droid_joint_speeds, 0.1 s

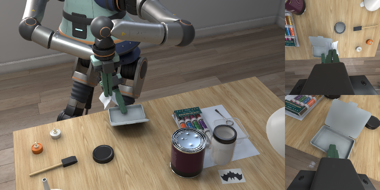R joints 74 -22 -113 82 -144 49 -111, 308 291 18, 32 59 -74, 88 -48 0, 0. L joints 81 60 -66 103 88 -107 89, 434 311 198, 2 1 -100, 74 -67 1, 2. Torso joints 282. Camera 1160 797 851, -71 -35 -61, -44 90 -1

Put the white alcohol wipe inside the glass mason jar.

[0.00, 0.00, 0.00, 0.00, 0.00, 0.01, 0.00, 1.00, 0.03, 0.54, 0.16, -0.19, -0.07, -0.11, -0.70, 0.95, 0.000]
